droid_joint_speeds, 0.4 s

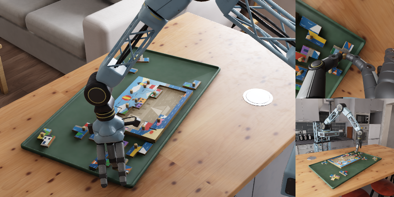R joints -1 52 14 95 -13 43 -94, 711 138 54, -16 1 -99, -41 91 7, 9, tips 0 -19 176, 30 119 162, 0 13 178, -30 117 163. Torso joints 725. Base. Camera 73 1161 1160, 37 -73 -58, -90 -44 -3

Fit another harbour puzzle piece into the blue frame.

[0.19, -0.07, 0.02, 0.00, -0.02, 0.08, -0.16, 1.00, 0.000, 0.002, 0.002, 0.000, -0.011, 0.007, 0.000, 0.000, 0.000, 0.000, 0.000, 0.000, 0.000, 0.000, 0.000, 0.000]
